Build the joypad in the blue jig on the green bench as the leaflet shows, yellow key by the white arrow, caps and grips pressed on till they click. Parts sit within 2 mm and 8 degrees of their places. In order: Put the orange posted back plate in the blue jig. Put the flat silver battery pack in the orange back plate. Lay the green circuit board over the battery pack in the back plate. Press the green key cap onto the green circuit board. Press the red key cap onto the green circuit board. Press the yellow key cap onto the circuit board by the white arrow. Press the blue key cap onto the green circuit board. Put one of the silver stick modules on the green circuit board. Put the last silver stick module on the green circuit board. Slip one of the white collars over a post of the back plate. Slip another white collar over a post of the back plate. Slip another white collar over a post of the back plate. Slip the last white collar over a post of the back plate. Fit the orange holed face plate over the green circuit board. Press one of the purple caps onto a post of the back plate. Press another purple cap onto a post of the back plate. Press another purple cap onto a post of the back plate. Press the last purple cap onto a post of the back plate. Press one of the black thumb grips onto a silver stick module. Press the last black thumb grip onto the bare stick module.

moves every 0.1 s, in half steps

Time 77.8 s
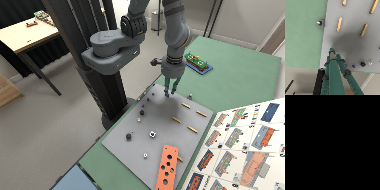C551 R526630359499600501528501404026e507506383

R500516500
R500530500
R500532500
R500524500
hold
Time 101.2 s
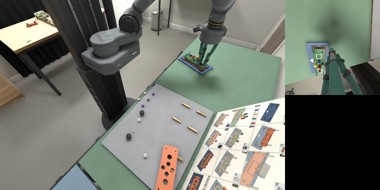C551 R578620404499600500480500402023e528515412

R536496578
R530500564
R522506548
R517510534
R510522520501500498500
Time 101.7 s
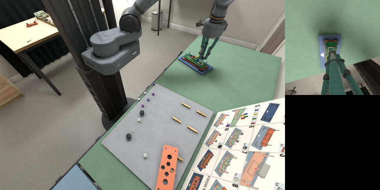C551 R584621418499600500480500402023e533519420

R503530508
R500530500
R501522498
R500514500
hold
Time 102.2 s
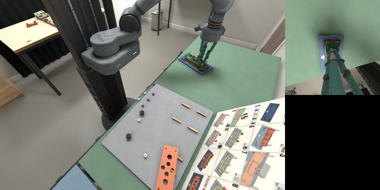C551 R584627419499600500480500402023e535522421

hold
hold
hold
R500500500501500498500
R498502499501500489500
R496504498501500483500
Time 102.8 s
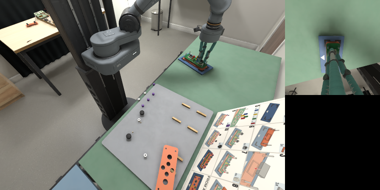C551 R584628419505600501480502402023e533521421

R497504501501500487500
R499506502
R497506501
R496504500499498502500
R497500501498494508500
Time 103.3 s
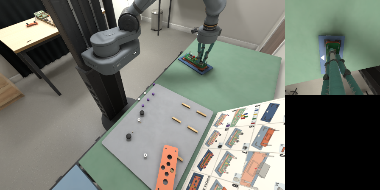C551 R583629419507600501482502402023e531519422

R502502501498492514500
R504504500499504513500
R504504500501516507500
R502502501501510503500
R502500501500496500500
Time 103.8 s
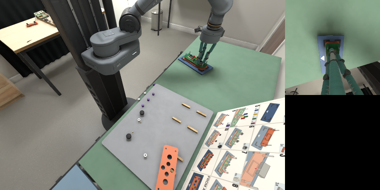C551 R584629419499600500478500402023e536523421

hold
hold
hold
R500500500500498500500
R500500500500498500510
R500500500500500500509
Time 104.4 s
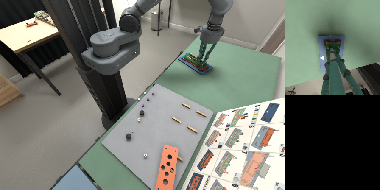C551 R584629419500600500481500402023e536523421

hold
hold
hold
hold
R499478497
R494456493
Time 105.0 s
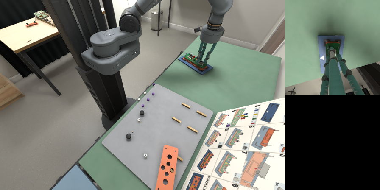C551 R584628419499600500480500402032e535522421

R477452468
R460466440500500500495
R448484417500502500500e462472463
R441498409
R436504409
